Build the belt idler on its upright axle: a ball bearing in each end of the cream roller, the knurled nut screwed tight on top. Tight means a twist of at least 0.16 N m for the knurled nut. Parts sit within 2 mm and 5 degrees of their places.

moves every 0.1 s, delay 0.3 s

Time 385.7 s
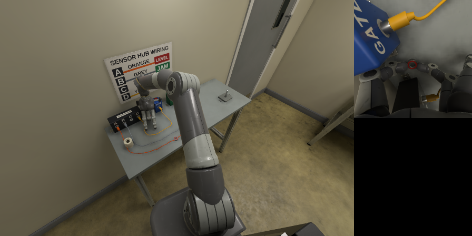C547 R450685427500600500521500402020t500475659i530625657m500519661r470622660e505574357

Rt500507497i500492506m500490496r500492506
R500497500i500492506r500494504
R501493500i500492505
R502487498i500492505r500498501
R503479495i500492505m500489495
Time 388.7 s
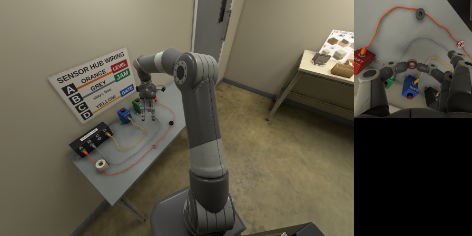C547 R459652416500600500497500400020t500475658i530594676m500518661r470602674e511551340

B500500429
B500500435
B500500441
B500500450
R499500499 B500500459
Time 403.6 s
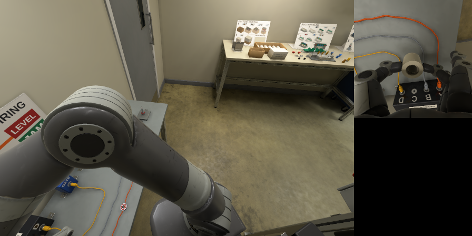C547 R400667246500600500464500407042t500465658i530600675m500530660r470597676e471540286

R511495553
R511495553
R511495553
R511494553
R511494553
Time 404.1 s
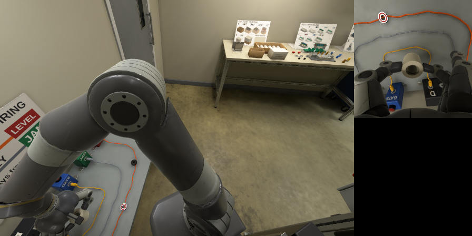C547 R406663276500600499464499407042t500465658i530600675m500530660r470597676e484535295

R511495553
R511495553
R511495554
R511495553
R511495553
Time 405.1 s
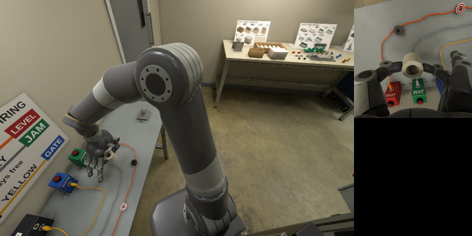C547 R419657338500600499463499407042t500465658i530600675m500530660r470597676e498535311

R511495553
R511495553
R511495553
R511495553
R511495553
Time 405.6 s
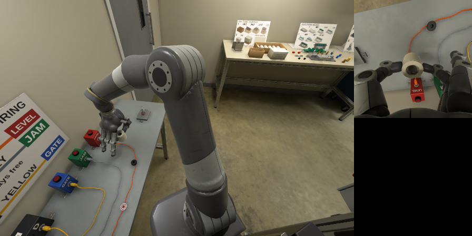C547 R425654364500600500463500407042t500465658i530600675m500530660r470597676e500539320

R511495552
R511496553
R511498553
R511499553
R510501550
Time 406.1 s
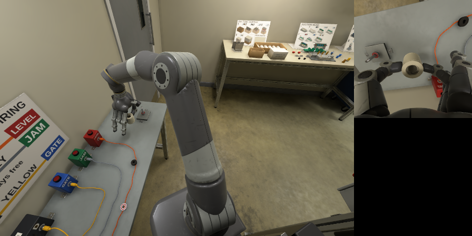C547 R431652394500600500463500407042t500465658i530600675m500530660r470597676e500548333

R510504546
R507507538
R505510528
R503510515
R501507506
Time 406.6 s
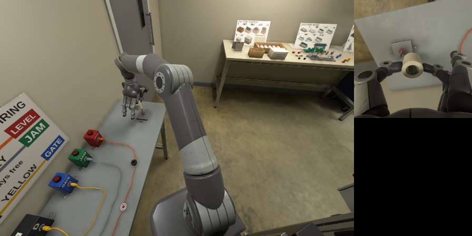C547 R437652422500600499463499407042t500465658i530600675m500530660r470597676e497563346

R500503502
hold
hold
hold
hold
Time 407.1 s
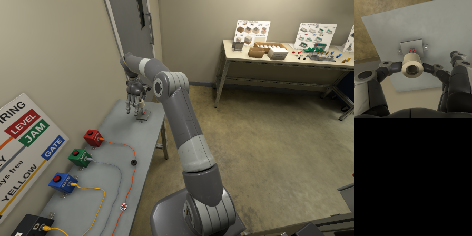C547 R439656430500600500463500407042t500465658i530600675m500530660r470597676e495570351

hold
R500504499
R500508499
R500514499
R500518500
R500520500
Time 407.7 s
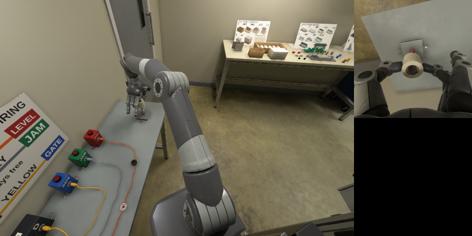C547 R439657430500600500463500407042t500465658i530600675m500530660r470597676e495570351

R500519500
R500518500
R500515500
R500511500
R501507499
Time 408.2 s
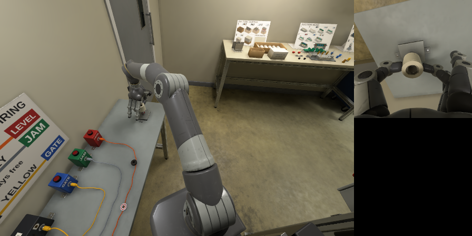C547 R439667430500600500463500407042t500465658i530600675m500530660r470597676e495573353

R501505500
R500503500
R500503500
R500503500
R500503500
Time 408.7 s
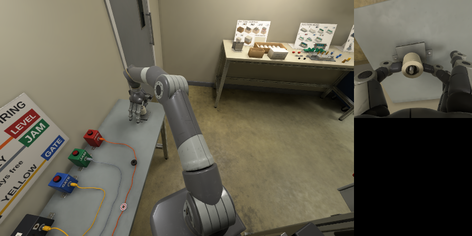C547 R439673430500600500463500407042t500465658i530600675m500530660r470597676e495575354

R500503500
hold
hold
hold
hold
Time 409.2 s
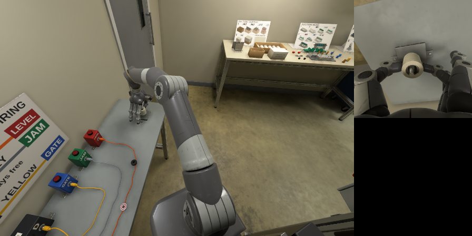C547 R439674430500600500463500407042t500465658i530600675m500530660r470597676e495576354

hold
R500500500t500503499m500494499
Rt500501500m500499500
R500499500t500499500m500501500
R500497500t500497500m500503500
R500490500t500496502m500503500
R500480500500501500500t500501500i500525482m500497499r500527481
R500470499500502500500t500505499i500521486m500492497r500523485
R500464495500503500500t500508497i500509494m500487495r500511493
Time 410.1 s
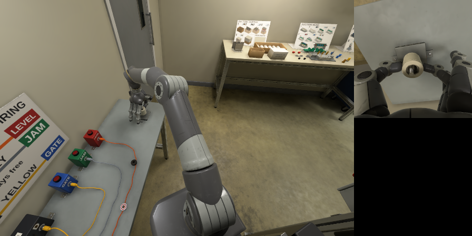C547 R439674430500600500463500407046t500463658i530600675m500532661r470597676e495576354

R500469478500503500500t500505499i500508493m500499500r500509493
R500479460500503500500t500503500m500503502e515463478
R501489449499503500500r500507494
R502496447499503500500
R501500447499503499500
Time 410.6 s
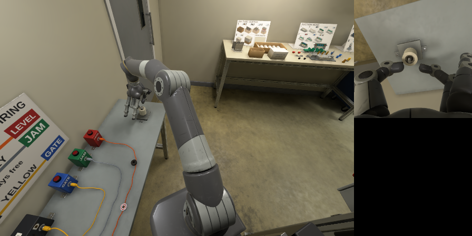C547 R439659426500600500459500409033t500467657i530618663m500524657r470618663e497566349

R500501446499503499500
R500502447499503500500
R501504447499503500500
R501504447499502500500
R500504447499502500500
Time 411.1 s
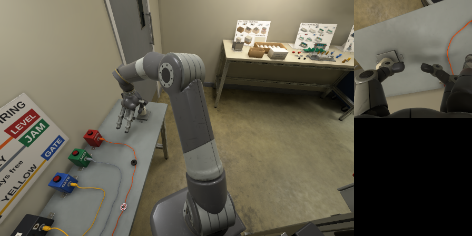C547 R439656397500600501454501411037t500468658i530625657m500529660r470624657e504547334

R500504447499503500500
R500504447499503500500
R501504447499503500500
R501504447499503500500
R500505447499503500500
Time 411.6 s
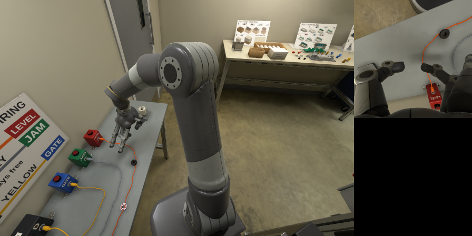C547 R439659368500600501449501414037t500468658i530625657m500529660r470624657e506536318

R500505447499502500500
R501504447499502500500
R501504448499503500500
R500505447499503500500
R500506448500503499500
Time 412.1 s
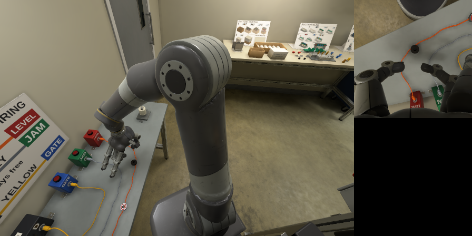C547 R439661338500600500444500417037t500468658i530625657m500529660r470624657e507530302

R501507448500502500500
R501508448499502500500
R500510451499503500500
R500513455499503500500
R501514464499502500500
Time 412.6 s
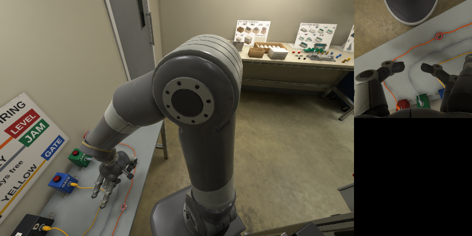C547 R439665309500600501440501420037t500468658i530625657m500529660r470624657e508527290

R500514474
R500512486499501501500
R500509494
hold
R500501500
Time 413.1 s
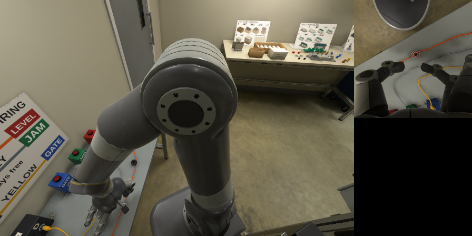C547 R439671287501600501436501423037t500468658i530625657m500529660r470624657e503527288

hold
hold
hold
R500507500
R499514500
R499519500
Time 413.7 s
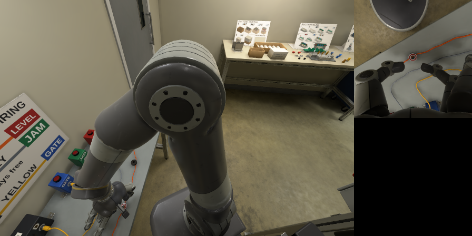C547 R439674285500600500436500424037t500468658i530625657m500529660r470624657e501528289

R500520499
R500517499
R500513500500500500500t500506500m500496500
R500507500m500495500
R500503500t500506500
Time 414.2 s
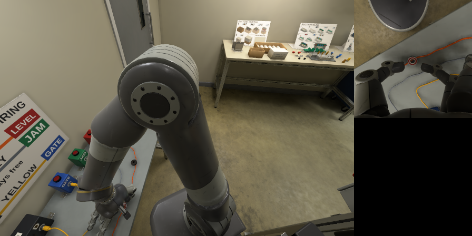C547 R439682285500600500436500423037t500468658i530625657m500529660r470624657e494531294

R500501500m500495500
Rt500502500m500495500
Rt500502500m500495500
Rt500503499m500495500
Rt500504499m500495500
